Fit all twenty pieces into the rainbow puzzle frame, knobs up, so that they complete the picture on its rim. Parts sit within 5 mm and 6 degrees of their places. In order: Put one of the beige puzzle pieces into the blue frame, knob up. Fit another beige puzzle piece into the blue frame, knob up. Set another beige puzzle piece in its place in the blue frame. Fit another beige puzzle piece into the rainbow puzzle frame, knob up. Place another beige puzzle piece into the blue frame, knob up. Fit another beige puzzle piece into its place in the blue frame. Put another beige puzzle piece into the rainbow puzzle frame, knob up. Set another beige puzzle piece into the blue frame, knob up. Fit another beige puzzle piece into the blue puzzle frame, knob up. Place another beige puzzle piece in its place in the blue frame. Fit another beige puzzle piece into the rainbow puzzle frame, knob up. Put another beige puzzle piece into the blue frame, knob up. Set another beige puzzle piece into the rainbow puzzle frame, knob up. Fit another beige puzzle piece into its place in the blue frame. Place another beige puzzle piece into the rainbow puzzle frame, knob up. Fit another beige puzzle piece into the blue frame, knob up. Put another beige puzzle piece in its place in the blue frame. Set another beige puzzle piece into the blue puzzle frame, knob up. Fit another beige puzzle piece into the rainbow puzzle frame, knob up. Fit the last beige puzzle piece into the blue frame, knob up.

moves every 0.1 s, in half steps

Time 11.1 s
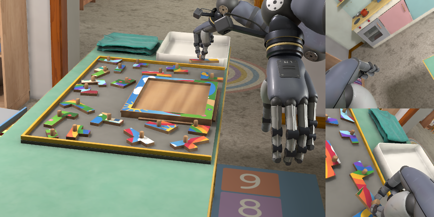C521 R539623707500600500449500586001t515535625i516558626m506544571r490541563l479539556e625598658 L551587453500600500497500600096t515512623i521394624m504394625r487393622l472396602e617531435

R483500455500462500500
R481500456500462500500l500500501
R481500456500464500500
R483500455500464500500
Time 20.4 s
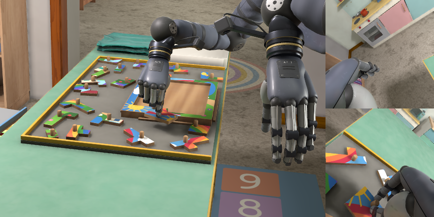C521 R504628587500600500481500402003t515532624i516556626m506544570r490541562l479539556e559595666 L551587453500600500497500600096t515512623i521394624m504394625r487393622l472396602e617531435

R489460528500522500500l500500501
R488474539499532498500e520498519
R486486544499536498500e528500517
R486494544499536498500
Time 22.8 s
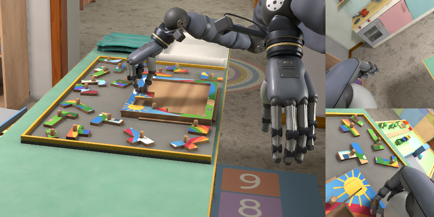C521 R490627625501600496403500476003t515532624i516556626m506544571r490540563l479539557e580598673 L551587453500600500497500600096t515512623i521394624m504394625r487393622l472396602e617531435

R496518501498510501500
R500514500
R500512500
R500512500
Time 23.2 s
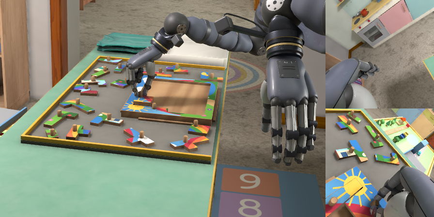C521 R489630625500600495402499479003t515532624i516556626m506544571r490540563l479539557e581599671 L551587453500600500497500600096t515512623i521394624m504394625r487393622l472396602e617531435

R500510500
R500510500
R500508500
R499506498
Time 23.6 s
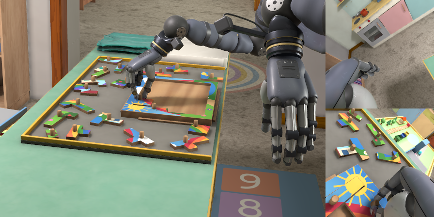C521 R489632625500600495402499479003t515532624i516556626m506544571r490540563l479539557e582599671 L551587453500600500497500600096t515512623i521394624m504394625r487393622l472396602e617531435

R498504499
hold
hold
hold
R502502499t501502500i500498500
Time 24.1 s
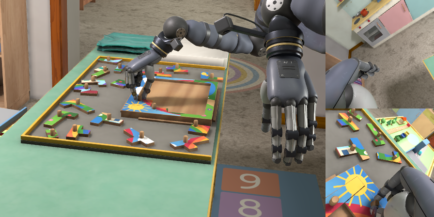C521 R489633625500600495402499479003t515532624i516556626m506544571r490540563l479539557e582600670 L551587453500600500497500600096t515512623i521394624m504394625r487393622l472396602e617531435

Rt500499500i500499500
R500500500t500498500i500501500
R500498500t500497500i500503500
R501490502t500496500i499504500
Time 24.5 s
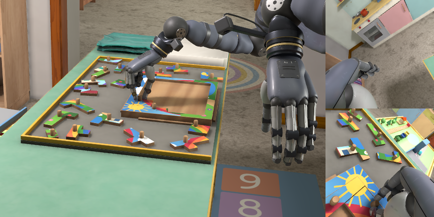C521 R489633625500600495402499479005t515531625i516557626m506544571r490540563l479539557e582600670 L551587453500600500497500600096t515512623i521394624m504394625r487393622l472396602e617531435

R500480500t500493500i499511499m500500501r500500501l500500501
R494470495i499511499m500500502r500500502l500500502
R490464486t500497500
R476472467500504500500i500504500m500500502r500500502
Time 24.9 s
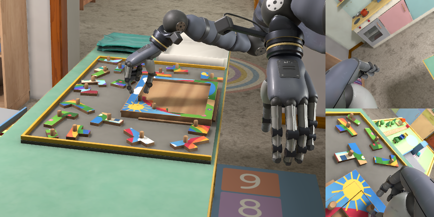C521 R488627623500600495402499479017t515524625i515568625m506544573r490540565l478539558e579599670 L551587453500600500497500600096t515512623i521394624m504394625r487393622l472396602e617531435

R462484448500506500500t500501500i500501500
R451492431502506499500l501500501
R444496422502508499500
R439498420502508501500
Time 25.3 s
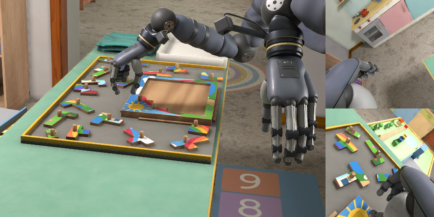C521 R478625610501600496401500484017t515525625i515569625m506544574r491540566l479539559e566602657 L551587453500600500497500600096t515512623i521394624m504394625r487393622l472396602e617531435

R439500420502508501500
R441500419502508501500
R441500419502508501500
R443502419502508501500e440480430
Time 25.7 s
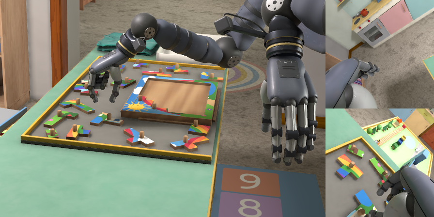C521 R465625592500600498401500490017t515525625i515569625m506544574r491540566l479539560e552601639 L551587453500600500497500600096t515512623i521394624m504394625r487393622l472396602e617531435

R443506419502508501500e432464451
R445514426502508499500e429454469
R451522437500506500500e441456467
R464522456501506502500e465474466
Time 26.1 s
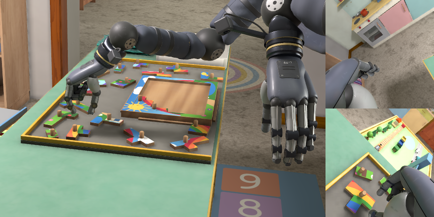C521 R453628576501600500400501495017t515525625i515569625m506544574r491540566l479539560e537592630 L551587453500600500497500600096t515512623i521394624m504394625r487393622l472396602e617531435

R479516471
R492510488
hold
R501502502
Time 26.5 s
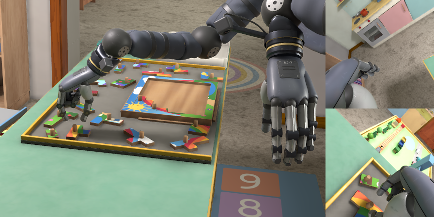C521 R450630571500600500400500497017t515525625i515569625m506544574r491540566l479539560e535591626 L551587453500600500497500600096t515512623i521394624m504394625r487393622l472396602e617531435

hold
R500502500t500505500i500496500
R500512500t500506500i500495500
R500524500i500495500
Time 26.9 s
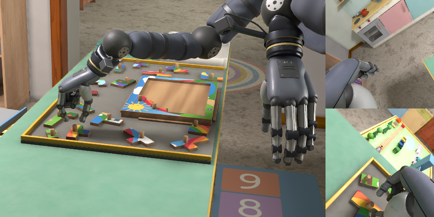C521 R450631572500600500400500497012t515529625i515566626m506544574r491540566l479539560e535591626 L551587453500600500497500600096t515512623i521394624m504394625r487393622l472396602e617531435

R500526500t500505500i500494500
R500520500t500505500i500494500
R501512502t500505500i500494500
Rt500505500i501494500
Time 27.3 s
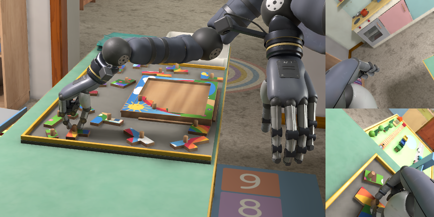C521 R450636572500600500400500497003t515534625i516560626m506544574r491540566l479539560e536592625 L551587453500600500497500600096t515512623i521394624m504394625r487393622l472396602e617531435

R500500500
Rt501504498i501495498m500499499r500500499l500500499
Rm500499497r500500497l500500498
Rl500500497
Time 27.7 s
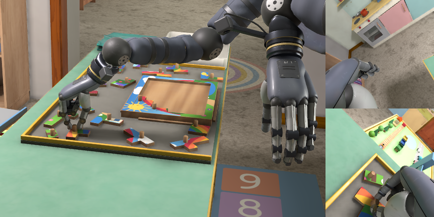C521 R450636572500600500400500497001t515535625i516558626m506544573r491540566l479539559e536592625 L551587453500600500497500600096t515512623i521394624m504394625r487393622l472396602e617531435

Rt500504499i500497499m500500497r500500497
R500490500r499501498
R502478501t500503499i500498499
R504466507
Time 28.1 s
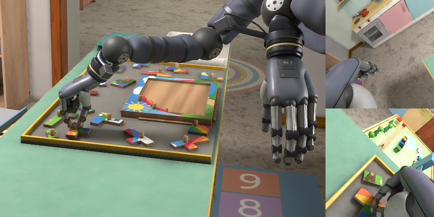C521 R450633572500600500400500497001t515535624i516558625m507544570r490541562l479539556e536592626 L551587453500600500497500600096t515512623i521394624m504394625r487393622l472396602e617531435

R511458516
R525456535e504502544
R541460555e515506566
R552472572499502498500r500500501e531514579
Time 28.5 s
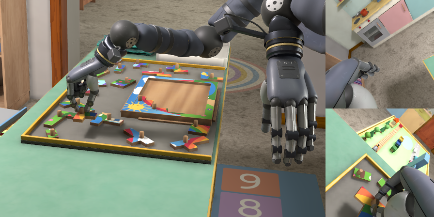C521 R455624579499600500400499497001t515535624i516558625m507544570r490541562l479539556e538592635 L551587453500600500497500600096t515512623i521394624m504394625r487393622l472396602e617531435

R561486582
R564496586
R564500586
R564500586500502500500
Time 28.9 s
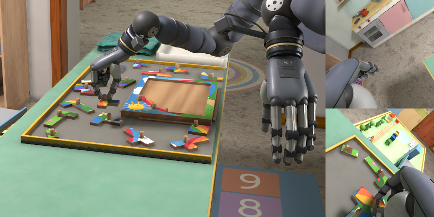C521 R469623597500600500400500498001t515535624i516558625m507544570r490541563l479539556e549596653 L551587453500600500497500600096t515512623i521394624m504394625r487393622l472396602e617531435

R564500586
R564500586
R562500586499502498500
R562502584t500502500m500500501e567468587
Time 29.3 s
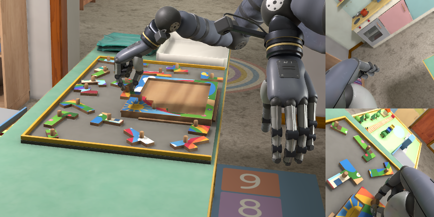C521 R483622616499600499400499500001t515535624i516558625m507544570r490541563l479539556e564594672 L551587453500600500497500600096t515512623i521394624m504394625r487393622l472396602e617531435

R563502582
R558506579
R551512571t500503499i500498500
R537514550
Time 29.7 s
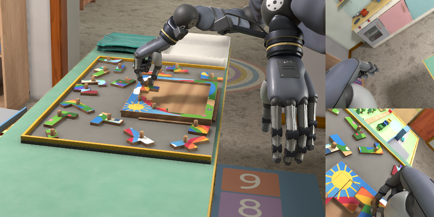C521 R496624633500600499400500500002t515534624i516558625m507544571r490541563l479539556e579584689 L551587453500600500497500600096t515512623i521394624m504394625r487393622l472396602e617531435

R523512529
R510508514502502499500
hold
hold
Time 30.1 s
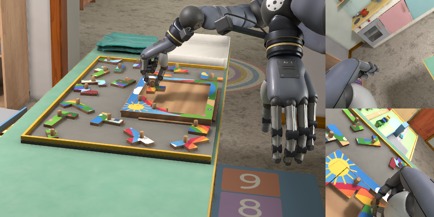C521 R499626637500600500400500500001t515535624i516559626m507544571r490541563l479539556e583581692 L551587453500600500497500600096t515512623i521394624m504394625r487393622l472396602e617531435

hold
R501508502499498504500
R503518503498498509500
R502520501
